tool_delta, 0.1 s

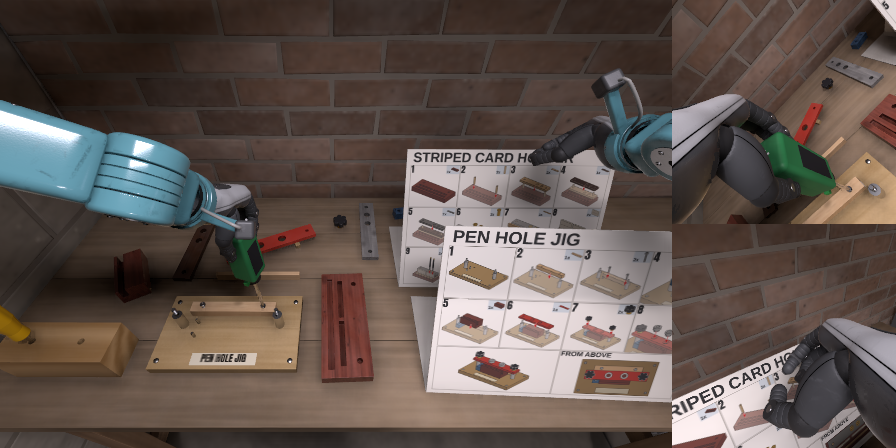R 332 268 435, -45 71 54, 77 0 64, 7, tips 17 31 107, 18 63 108, 6 43 74. L -147 356 317, 0 100 0, -10 0 -100, 34, tips 5 -20 123, 23 -67 125, 6 -72 126. Base. Head 0 45. Camera 1442, 0 71 71, 100 0 0

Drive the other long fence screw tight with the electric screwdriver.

R499499499500500500501t500500500i500500500m500500500 L500501492500500495485t514457483i497526489m498516494 B500500500
